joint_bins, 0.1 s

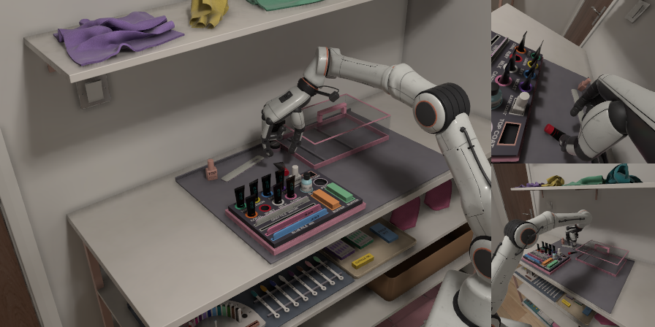R joints 28 34 64 14 85 -105, 721 -184 86, 3 2 -100, 72 69 4, 27, tips 21 33 176, 22 101 178, 9 62 105, -14 57 94, -30 56 85. Torso joints 297. Base. Camera 47 1097 931, 45 -72 -52, -86 -51 -5

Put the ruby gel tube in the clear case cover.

129 126 137 131 124 124 50 128 128 128 128 128 128 128 128 128 128 128 128 128 128 128 128 128 128 128
